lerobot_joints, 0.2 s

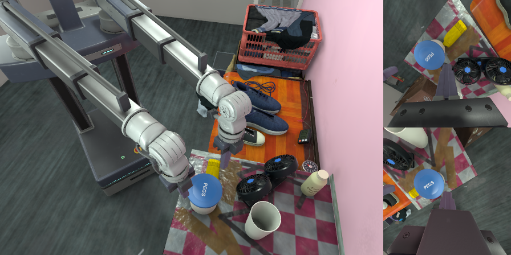R joints -15 189 174 4 -84 9, 805 55 265, 8 10 -99, 11 -99 -9, 0. L joints 5 159 159 5 -85 1, 790 208 265, 10 -8 -99, -10 99 -9, 0. Torso joints 592. Camera 1034 -57 912, -52 31 -80, 53 85 -1
{"right_j1.pos": -15.3, "right_j2.pos": 189.2, "right_j3.pos": 174.1, "right_j4.pos": 4.2, "right_j5.pos": -84.2, "right_j6.pos": 9.0, "right_grip.pos": 0, "left_j1.pos": 4.5, "left_j2.pos": 159.2, "left_j3.pos": 158.8, "left_j4.pos": 4.9, "left_j5.pos": -84.7, "left_j6.pos": 1.2, "left_grip.pos": 0, "t1.pos": 592.1}

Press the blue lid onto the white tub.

{"right_j1.pos": -15.4, "right_j2.pos": 190.1, "right_j3.pos": 175.1, "right_j4.pos": 4.0, "right_j5.pos": -84.5, "right_j6.pos": 9.1, "right_grip.pos": 0, "left_j1.pos": 4.4, "left_j2.pos": 159.8, "left_j3.pos": 159.4, "left_j4.pos": 4.6, "left_j5.pos": -84.9, "left_j6.pos": 1.3, "left_grip.pos": 0, "t1.pos": 563.9}
